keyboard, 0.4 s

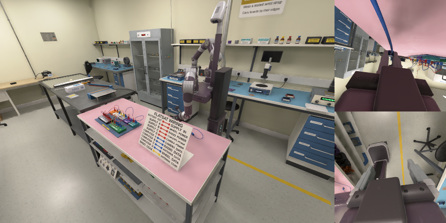R 317 462 1749, 0 100 0, 64 0 76, 94. L 45 710 1175, -51 57 64, -77 1 -63, 14. Base. Camera 773, -2 47 88, 100 3 0

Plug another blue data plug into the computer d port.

R> a1 L> a1 x13 B 57 1 0.1
